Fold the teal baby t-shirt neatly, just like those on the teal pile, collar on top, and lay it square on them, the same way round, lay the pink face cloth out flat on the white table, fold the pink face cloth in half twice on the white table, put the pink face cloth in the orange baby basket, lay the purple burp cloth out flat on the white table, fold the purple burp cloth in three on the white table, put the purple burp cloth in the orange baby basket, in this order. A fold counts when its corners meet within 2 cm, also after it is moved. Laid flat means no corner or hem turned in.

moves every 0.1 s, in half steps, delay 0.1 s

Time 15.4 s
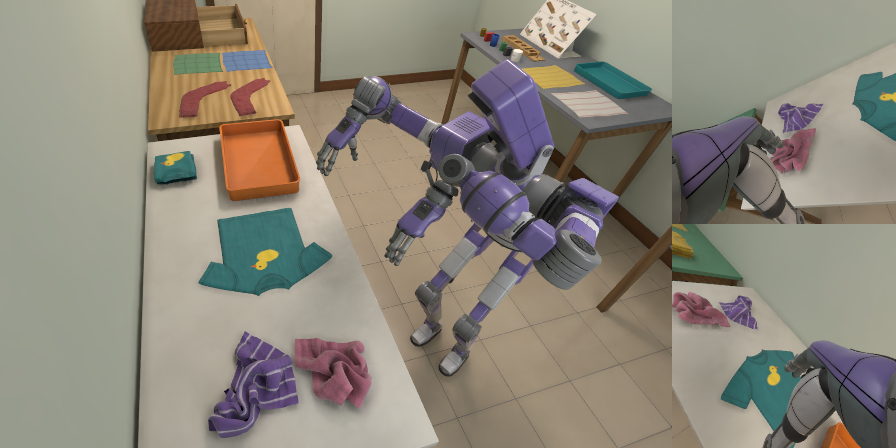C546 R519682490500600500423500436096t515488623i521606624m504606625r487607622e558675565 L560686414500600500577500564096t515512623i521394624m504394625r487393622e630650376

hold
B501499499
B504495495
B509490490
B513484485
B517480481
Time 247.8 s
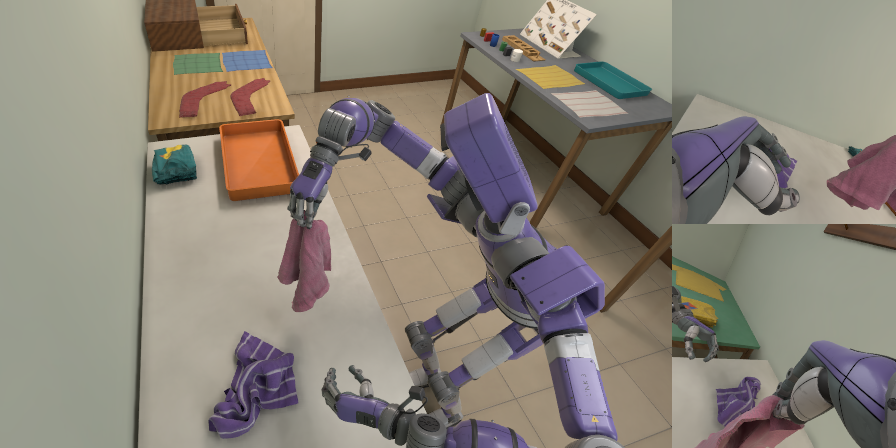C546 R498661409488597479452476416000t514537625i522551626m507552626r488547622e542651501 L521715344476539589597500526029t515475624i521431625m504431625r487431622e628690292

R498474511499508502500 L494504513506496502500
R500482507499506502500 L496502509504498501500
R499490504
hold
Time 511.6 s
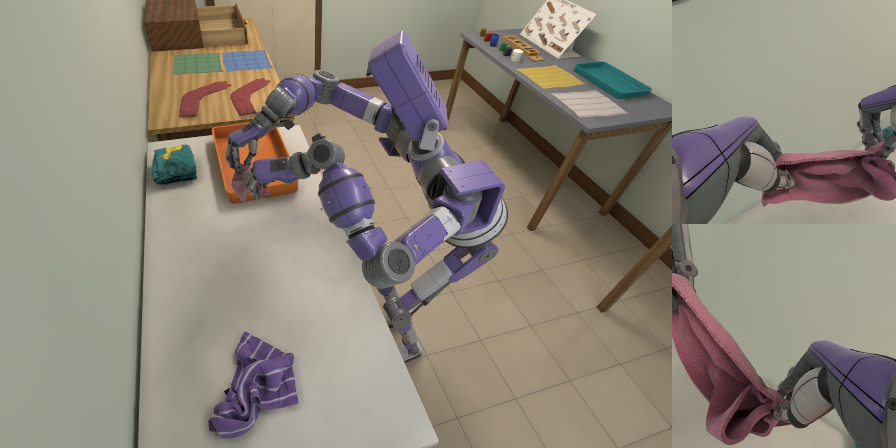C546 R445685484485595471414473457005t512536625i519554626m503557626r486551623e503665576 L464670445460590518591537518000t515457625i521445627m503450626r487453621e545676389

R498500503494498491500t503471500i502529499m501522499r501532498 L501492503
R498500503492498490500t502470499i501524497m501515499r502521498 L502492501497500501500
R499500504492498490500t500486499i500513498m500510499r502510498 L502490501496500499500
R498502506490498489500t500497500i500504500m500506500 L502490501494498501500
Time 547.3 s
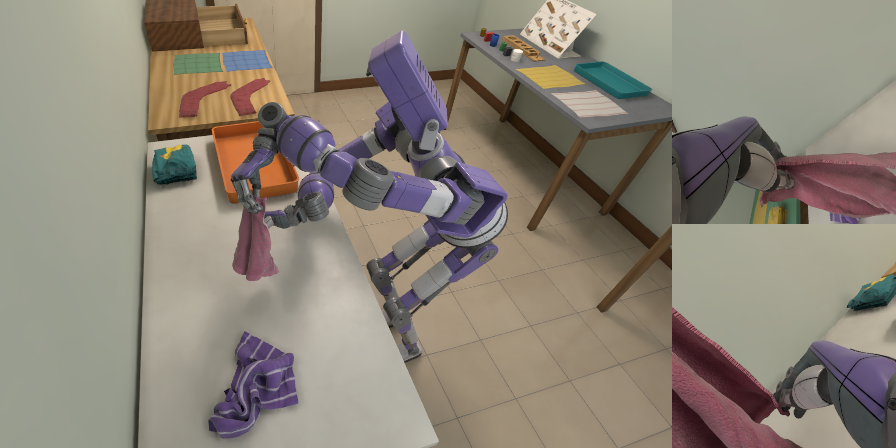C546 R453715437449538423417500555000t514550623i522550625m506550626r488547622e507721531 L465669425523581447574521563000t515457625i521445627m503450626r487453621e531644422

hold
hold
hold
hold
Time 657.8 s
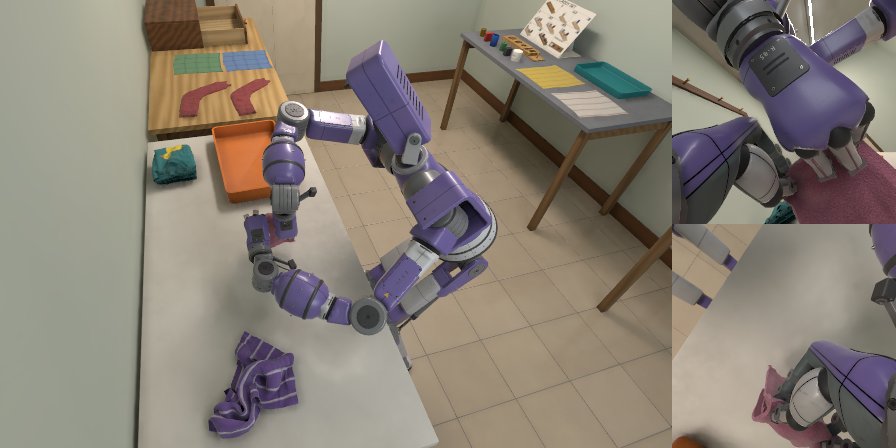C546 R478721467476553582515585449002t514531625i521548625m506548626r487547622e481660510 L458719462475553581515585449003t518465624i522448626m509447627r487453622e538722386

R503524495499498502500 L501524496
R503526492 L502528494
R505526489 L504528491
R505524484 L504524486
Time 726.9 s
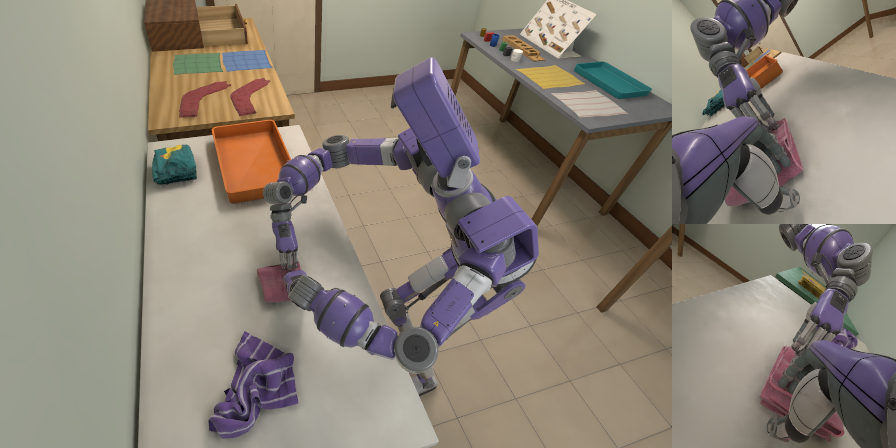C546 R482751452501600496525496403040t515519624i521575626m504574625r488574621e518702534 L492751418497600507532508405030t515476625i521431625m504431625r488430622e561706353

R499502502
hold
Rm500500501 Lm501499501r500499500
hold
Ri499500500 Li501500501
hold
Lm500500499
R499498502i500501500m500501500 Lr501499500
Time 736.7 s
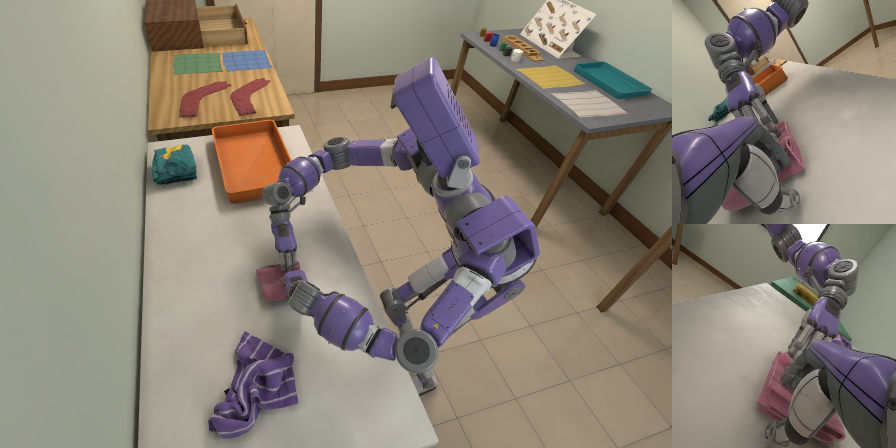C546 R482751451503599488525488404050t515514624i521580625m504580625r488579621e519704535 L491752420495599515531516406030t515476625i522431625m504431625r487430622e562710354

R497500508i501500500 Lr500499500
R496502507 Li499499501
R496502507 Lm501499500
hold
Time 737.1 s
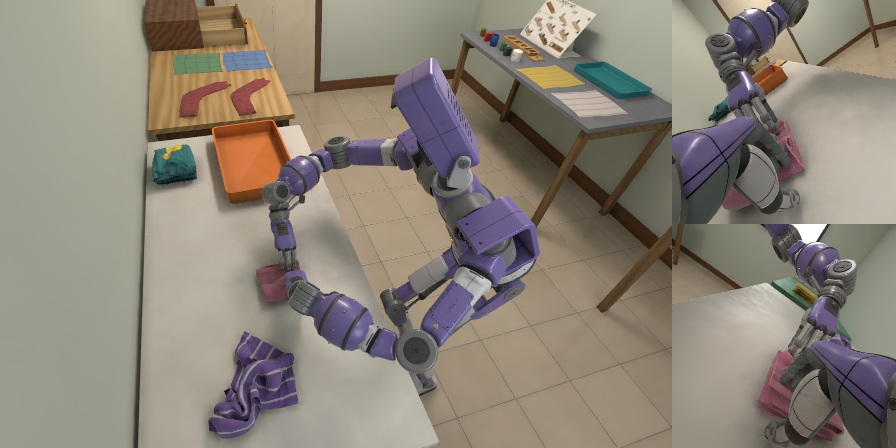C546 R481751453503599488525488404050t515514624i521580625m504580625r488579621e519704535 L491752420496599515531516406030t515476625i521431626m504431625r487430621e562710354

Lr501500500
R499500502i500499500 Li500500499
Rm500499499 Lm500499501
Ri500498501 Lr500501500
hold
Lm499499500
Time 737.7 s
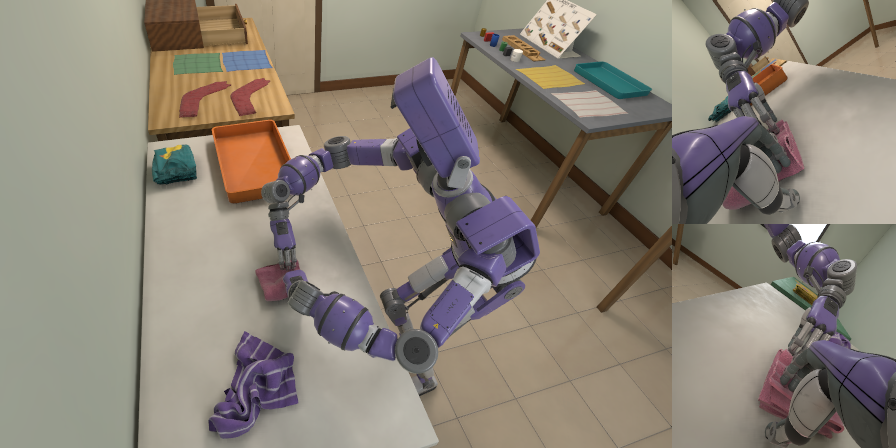C546 R481751453503599488525488404050t515514624i521580626m504579625r488579621e519704535 L491752420496599515531516406030t515476625i521430625m505430625r488430621e562710354

Ri499499500 Lr499500500
hold
R499502502 Lm500500501
Rm500499500
R498502503i500499499m500499501
R498502506 Li500501500
R498502506
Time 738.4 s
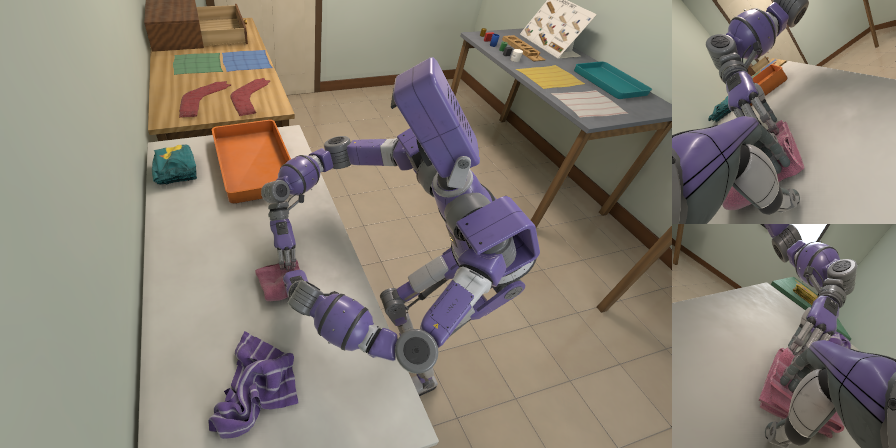C546 R481751453503599488525488404050t515514624i521579626m504579625r488579621e519704535 L491752420496599515531516406030t515476625i521430625m504431626r487430622e562710354

R498500506m500499500
R496500507 Lm500499500
R496502507 Li501501501r501501500
R497502505i501499500
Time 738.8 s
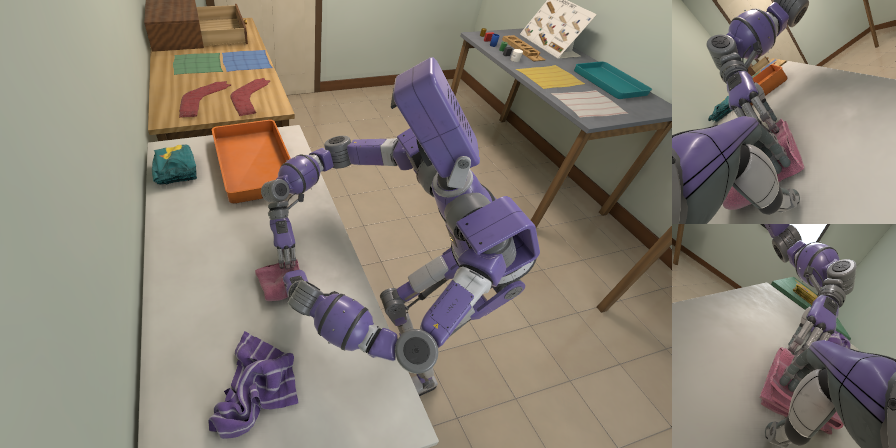C546 R480751455503599488525488404050t515514624i521579625m504580626r488579621e519704536 L491752420495599515531516406030t515476625i521431625m504431626r487430622e562710354

R499500504
R499500504 Lm500500499r500499500
Lr500499500
R499502502m500498499
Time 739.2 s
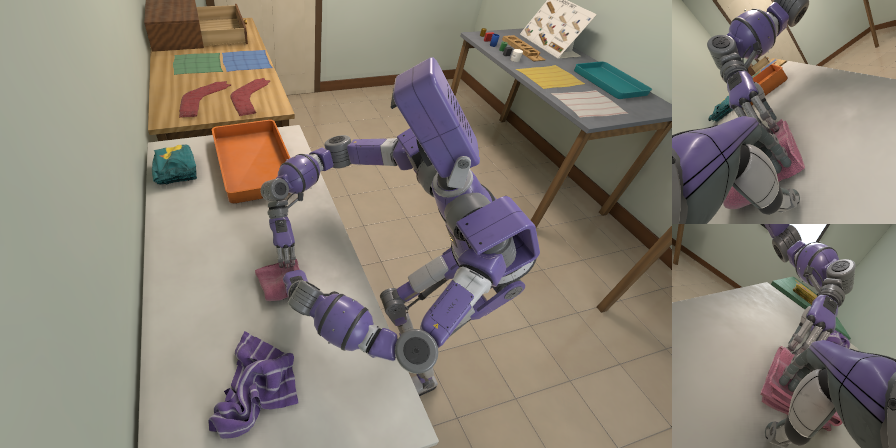C546 R480751456503599488525488404050t515514624i521579625m504580626r488579621e520704536 L491752420495599515531516406030t515476625i522431626m504430625r488431622e562710354

Li499500499
hold
Ri499500500 Lm500500501
hold
R500500500
R500492500 L500496500
R500484500i500500501 L500488500
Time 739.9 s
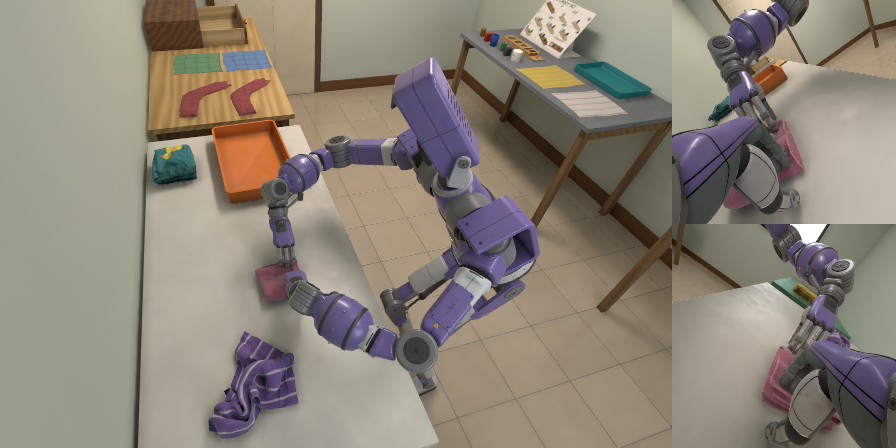C546 R480751456503599488525488404050t515514624i521579625m504579625r488579621e520704536 L491752420496599515531516406030t515476625i521431625m504430625r488430621e562710354

R499476502 L500478500
R499474502m500501500 L499472497
R499474502500502500500i500500499 L500468493502498501500
R497478501498504499500 L503466485502496501500
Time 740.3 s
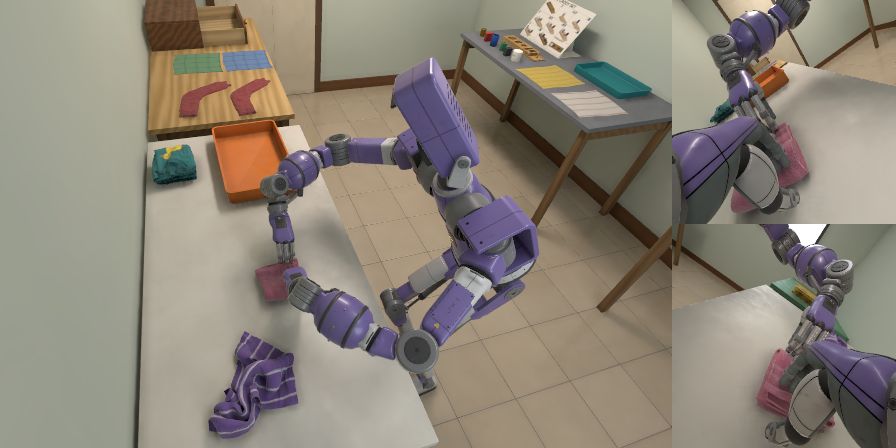C546 R480747456503599488524488404050t515514624i521579626m504579625r488579621e519702537 L491748420495599515531516406030t515476625i521431625m504430626r488430621e562708353

R497482501496508499500 L503466478502494501500e511480479
R496486502496512499500 L504468472502494501500
R495488504494514498500 L504470464502492501500
R496488502494514498500 L506474461503490502500
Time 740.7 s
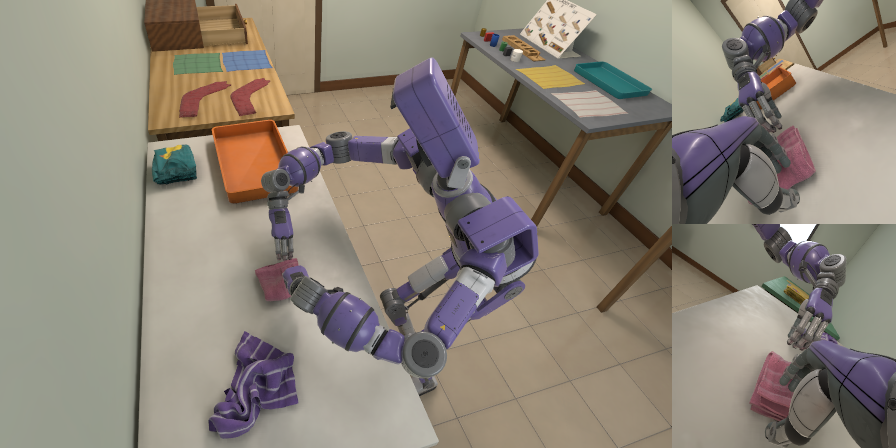C546 R479743456503599486518486403050t515514624i521579625m504579625r488579621e520701539 L492741415494598516535517408030t515476625i521431625m504430626r488430621e564705349

R494490501493516500500e510492518 L506476458503488502500
R494490501493516500500 L506478458503490502500
R496490502493516500500 L505482460503490502500
R495492504493514500500 L506484461506492502500
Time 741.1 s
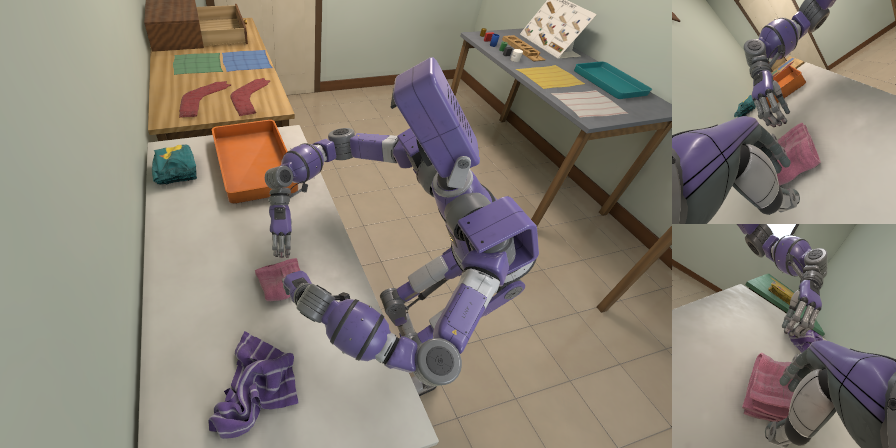C546 R478741456501598480507480402050t515514624i521579625m504579625r488579621e522700543 L493736406491598518542520411030t515476625i521431625m504430626r488430621e570702344

R494494501493514500500 L506484461506492502500
R494494501493514500500 L507486459505492503500
R496494502493514500500 L507488459505492503500
R497492501493514500500 L507490459508492503500
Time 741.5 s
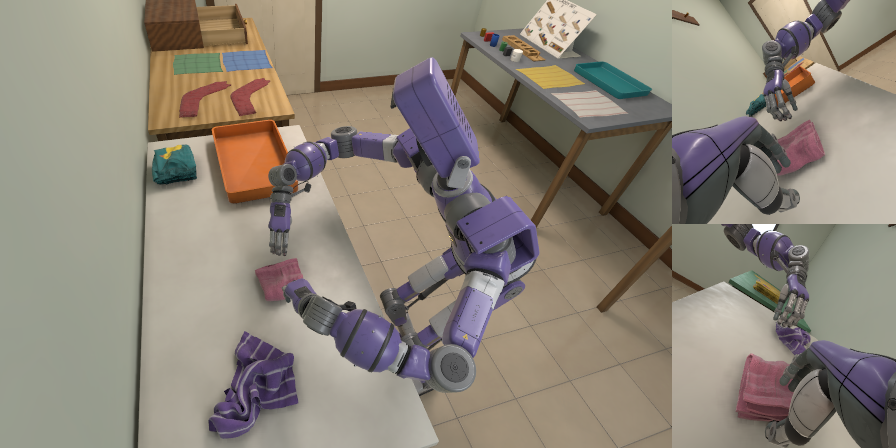C546 R477739457499597476497475403050t515514624i521579625m504579625r488579621e524700546 L494733398488597521547524415030t515476625i521431625m504430626r488430621e576702341

R494494501491514499500 L507490457507490504500
R494496501490514501500 L507492457507492504500
R496498502492514502500 L506494461507494504500e530492486
R497498501493512503500 L506496466507494504500
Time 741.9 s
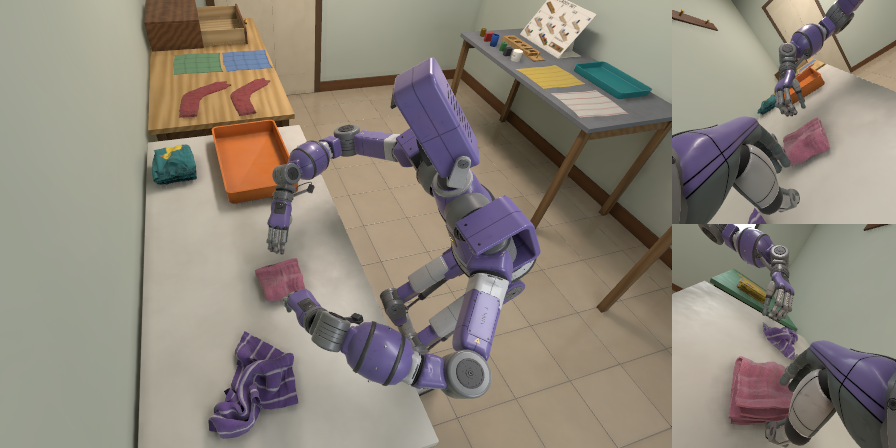C546 R476738457496595470487469406050t515514624i521579625m504579625r488579621e527700549 L495731390483595525551530419030t515476625i521431625m504430626r488430621e583701337

R497500501494508501500 L506498473505494503500
R498500499496506499500 L503500481503496502500
L503500492
hold
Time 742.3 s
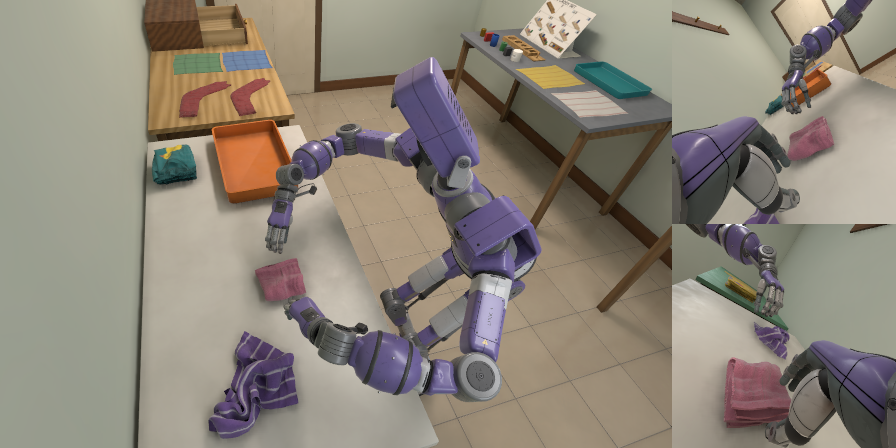C546 R475738457493594467482466408050t515514624i521579625m504579625r488579621e529700551 L496730385480594528553534422030t515476625i521431625m504430626r488430621e587700336

L500500500
hold
Rt500503500i500498500m500498500r500498500
R499498494503498499500t501504500m500499500r500497500 L502498497
R500496486507496500500t501514499i500493500m500497500 L504496493
R502494475510492499500t500501500i500500501m500500501 L505496489503498499500
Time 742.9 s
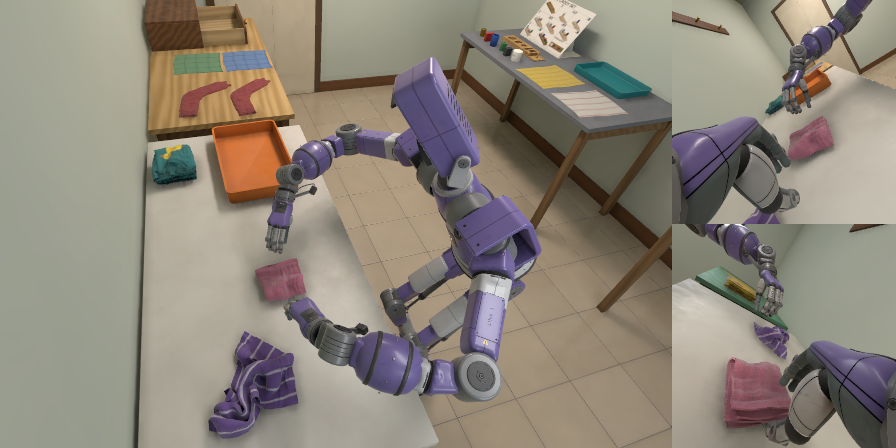C546 R475738456494594467482467408047t515516624i521578625m504578625r488578621e528700550 L497730384480594528553534422030t515476625i521431625m504430626r488430621e588700336

R503492466513488499500t500509499i500494500m500496500 L504494486
R501492458518486498500t500495500i500501500m500498500 L506492483500498500500
R502492453520484499500 L509492479500498500500
R504494453520484499500i500502500 L510492478
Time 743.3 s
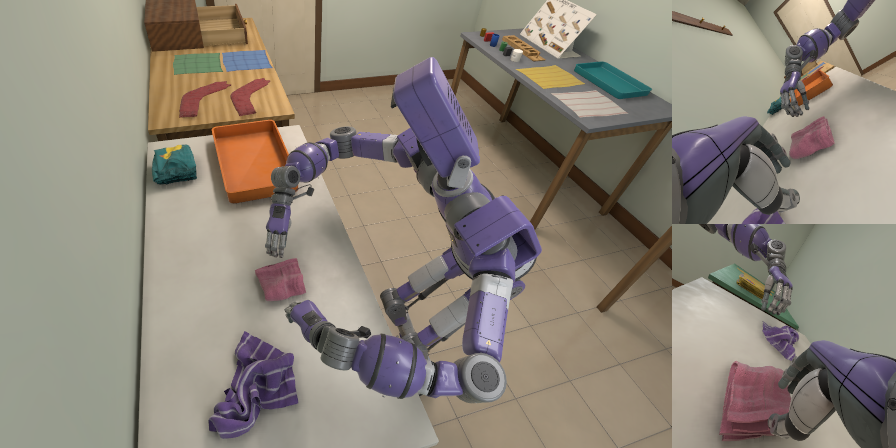C546 R476736450497597476489476404035t515524624i521573625m504575625r488576621e522699543 L498729382480594528554534423030t515476625i521431625m504430626r488430621e589700335

R504496453520484499500 L510492478500498500500
R504498453520484499500e462482437 L509490479500496500500
R504498453519484500500 L509492479
R506500451521484501500 L509492479
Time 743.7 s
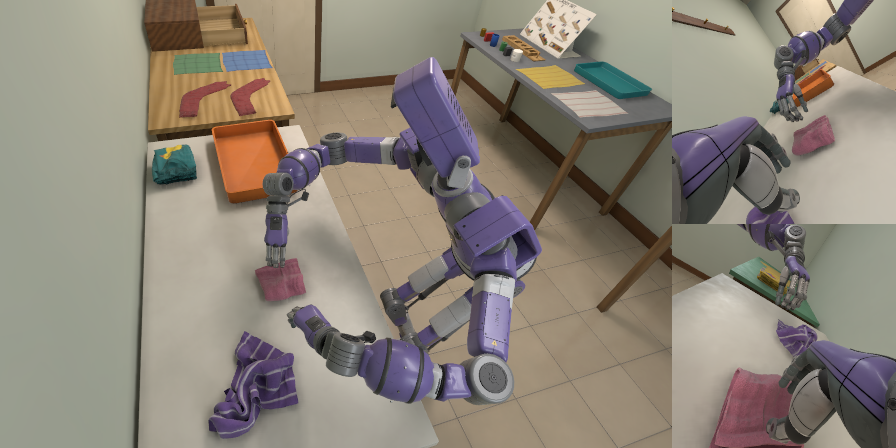C546 R477736441500600490500490400042t515518624i521575625m504575625r488576621e514697530 L500727377480594528555535424030t515476625i521431625m504430626r488430621e592698334

R507504452522484503500 L510492478500498500500
R507508452522484503500 L510490478
R506514454519484503500 L510490478500498500500
R507518452519484503500 L510490478500498500500
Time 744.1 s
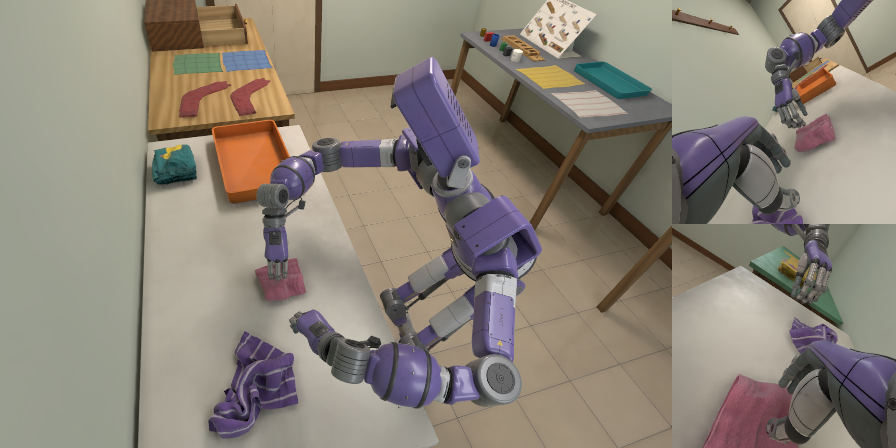C546 R478737431499600505512506401042t515518624i521575625m504575625r488576621e508694516 L502725373479594528556535425030t515476625i521431625m504430626r488430621e595697332

R508522455518484505500 L510492478500496500500
R508524458518486505500 L509492479
R507522467517488504500 L508494484
R506518473512490503500 L506494487
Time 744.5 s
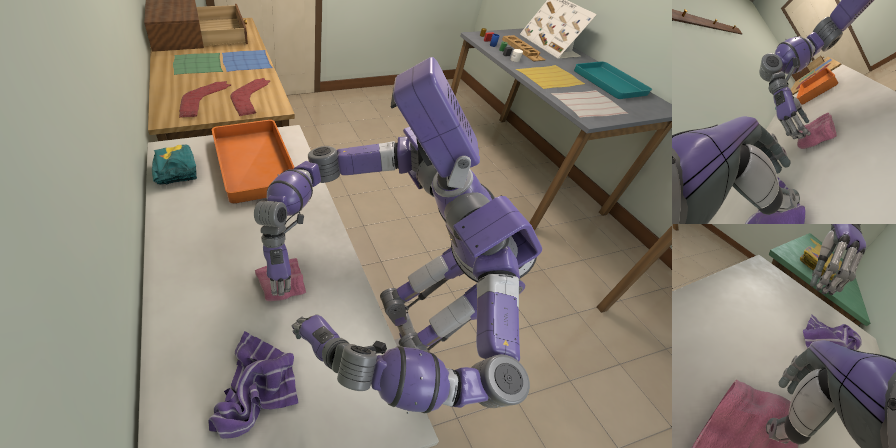C546 R479741423496598519523519405042t515518624i521575625m504575625r488576621e506693501 L503723368478594527558535426030t515476625i521431625m504430626r488430621e598695332

R503512481508494503500 L505496489501498498500
R501506491 L502498494
hold
hold
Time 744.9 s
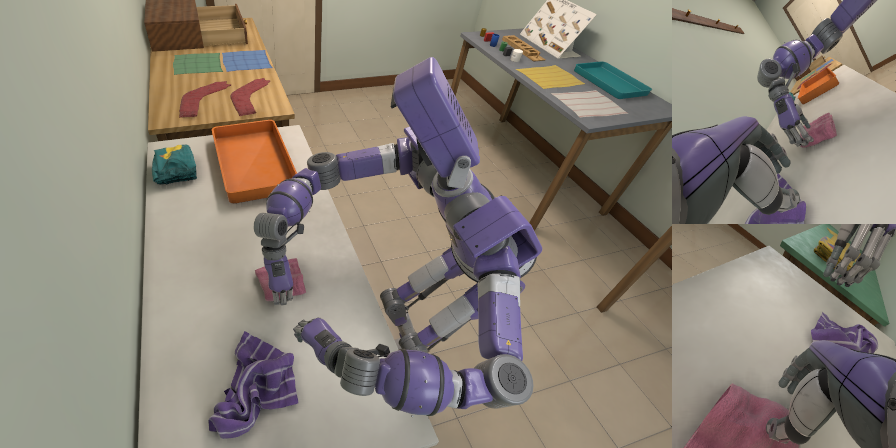C546 R480743419493597525527526407042t515518624i521575625m504575625r488576621e506692494 L505722366479594528559535427030t515476625i521431625m504430626r488430621e599695331

R500500500
hold
R500504500
R499508502
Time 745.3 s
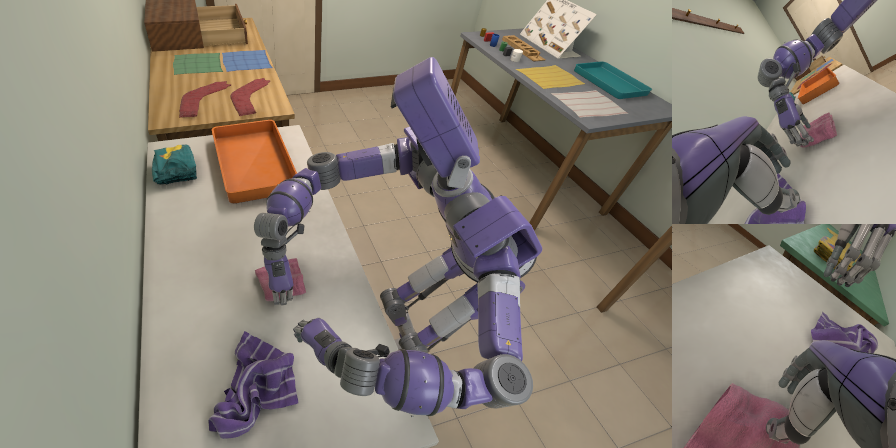C546 R480744419493597525527526407042t515518624i521575625m504575625r488576621e506692494 L504723366479594528559535427030t515476625i521431625m504430626r488430621e599695331

R499514504
R499520504
R499524504e501504503
R499524504500498500500
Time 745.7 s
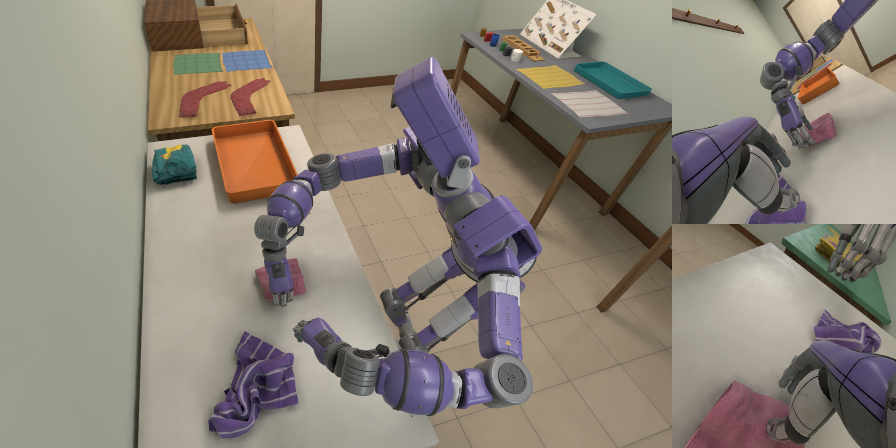C546 R480747419493597525527526407042t515518624i521575625m504575625r488576621e507694494 L504723366479594528559535427030t515476625i521431625m504430626r488430621e599695331

R498520506
R499522504
R499516504
R501512503
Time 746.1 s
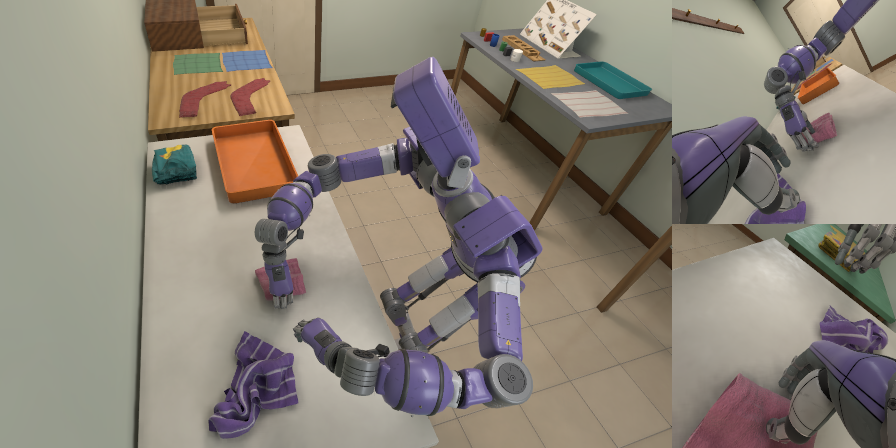C546 R480751420492597525528526407042t515518624i521575625m504575625r488576621e507695495 L504723366479594528559535427030t515476625i521431625m504430626r488430621e599695331

Rt500500501
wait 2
Rt499502500
hold
R500502500t499503500
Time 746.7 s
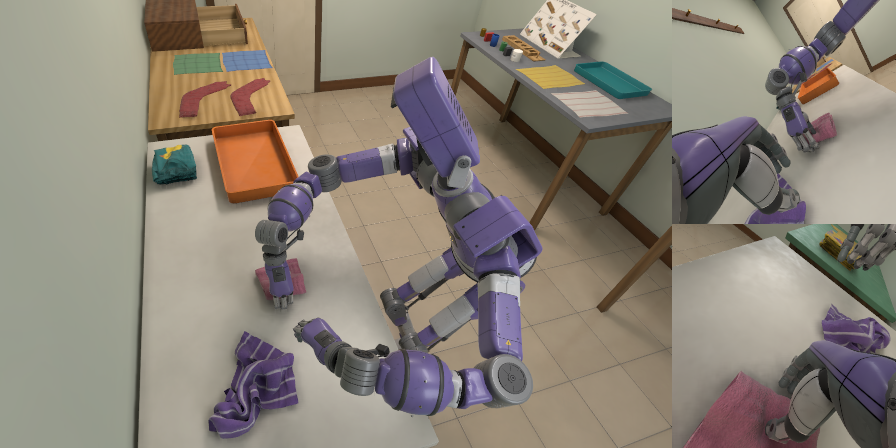C546 R480752421492597525528526407043t515517625i521575625m504575625r488576621e507696495 L504723366479594528559535427030t515476625i521431625m504430626r488430621e599695331

hold
hold
Rt499503499
hold
hold
R500504500
Rt500502500
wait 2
Rt500506500i500495500m500495500r500495500
Rt500505500
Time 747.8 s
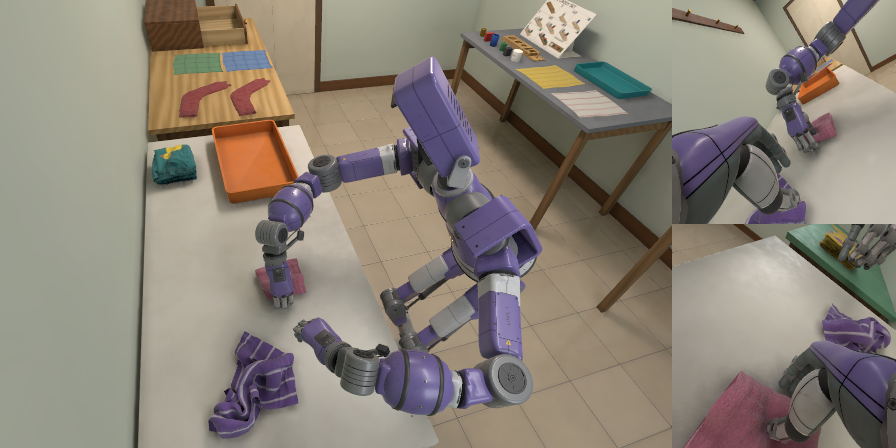C546 R480753421492597525528526407042t515518624i521575625m504575625r488576621e507696495 L504723366479594528559535427030t515476625i521431625m504430626r488430621e599695331

Rt500505500i500495500m500495500
Rt500505500i500495500m500495500r500496500
Rt500505500i500495500m500495500r500496500
Rt500505500i500495500m500495500r500496500
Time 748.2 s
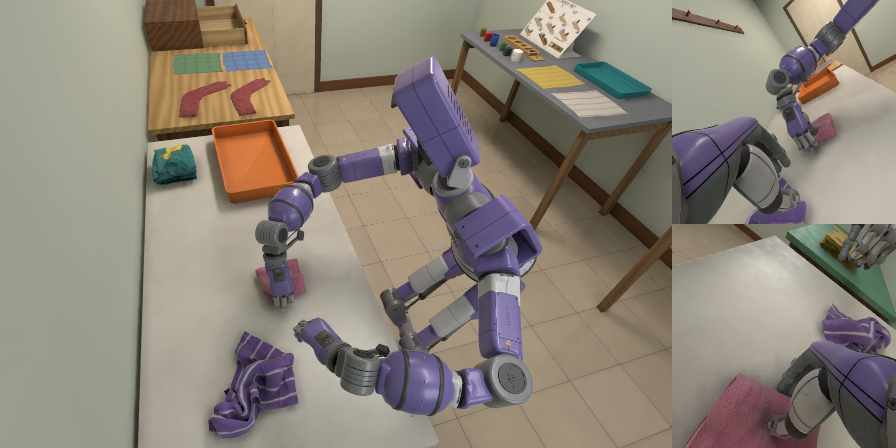C546 R480753421492597525528526407031t515522625i521568625m504568625r488570621e507696495 L504723366479594528559535427030t515476625i521431625m504430626r488430621e599695331

Rt500506500i500495500m500495500r500496500
Rt499507499i500495500m500495500r500496500
Rt499507499i500495500m500495500r500496500
Rt499507499i500495500m500495500r500496500
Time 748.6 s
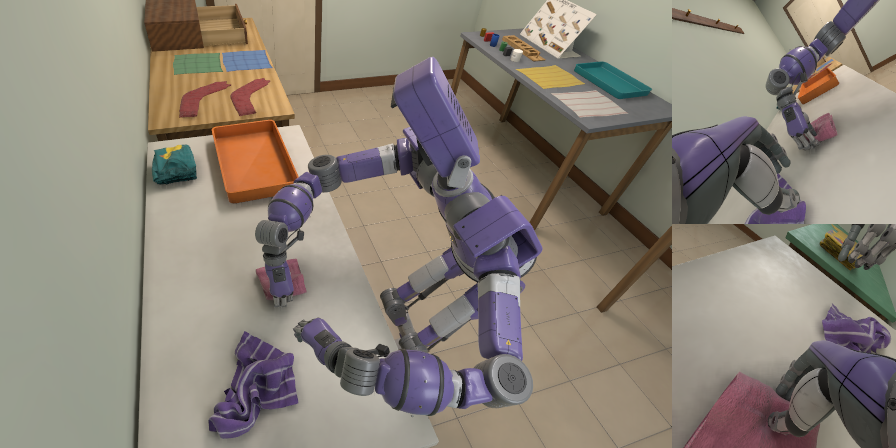C546 R480753421492597525528526407021t515526625i521562625m504562625r488565621e507696495 L504723366479594528559535427030t515476625i521431625m504430626r488430621e599695331

Rt500506500i500495500m500495500r500496500
Rt500506500i500494500m500495500r500496500
Rt500502500i500494500m500494500r500496500
Rt500502499i500493499m500494499r500496500
